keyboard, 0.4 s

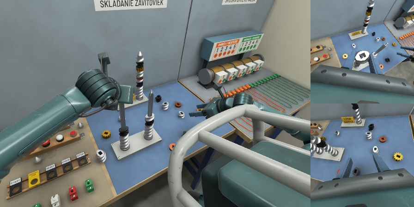R 223 506 566, -60 64 48, 63 0 78, 62. L -91 338 429, 6 66 75, 100 0 -8, 39. Base. Camera 651, 5 64 76, 100 -7 0

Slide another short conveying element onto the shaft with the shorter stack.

L> d1 f20 w7 x9
